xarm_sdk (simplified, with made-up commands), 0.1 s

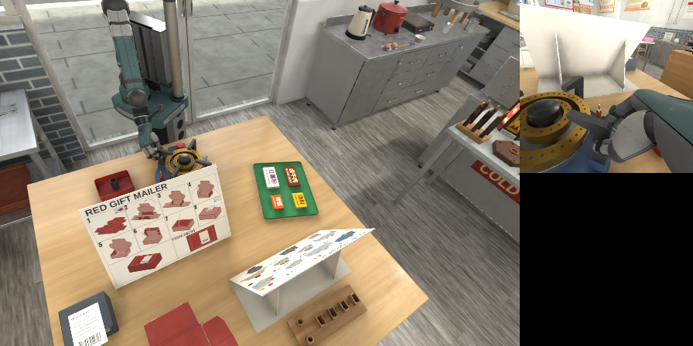R 360 379 103, -10 55 -83, 98 20 1, 6, tips 15 36 124, 24 57 126, 6 57 125. Base. Camera 980 984 1007, -63 -17 -76, -41 90 13
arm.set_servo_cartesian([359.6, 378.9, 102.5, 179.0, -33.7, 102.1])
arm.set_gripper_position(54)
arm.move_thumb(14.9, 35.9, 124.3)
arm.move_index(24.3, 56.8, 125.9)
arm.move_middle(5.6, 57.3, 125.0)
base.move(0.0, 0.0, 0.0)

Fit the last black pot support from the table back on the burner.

arm.set_servo_cartesian([359.9, 378.0, 100.4, 179.0, -33.6, 102.0])
arm.set_gripper_position(0)
arm.move_thumb(17.9, 61.0, 114.2)
arm.move_index(20.8, 43.2, 119.6)
arm.move_middle(5.2, 45.1, 118.6)
